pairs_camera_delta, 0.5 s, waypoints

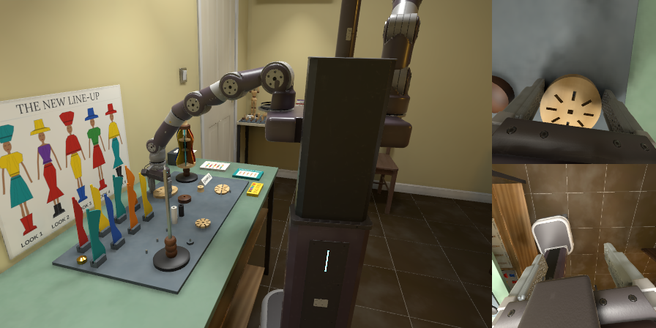R 595 -173 1275, -2 94 35, 99 6 -8, 94. L -382 129 1324, -2 94 35, -85 -20 48, 90. Base. Camera 621, 2 -94 -35

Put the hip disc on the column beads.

R: position x=+0 y=+0 z=+0 | L: position x=+6 y=-16 z=-7 rotation rx=-0.1 ry=+0.0 rz=-0.1 grip=-10 | base forward=+0 left=+0 turn_left=+0.0
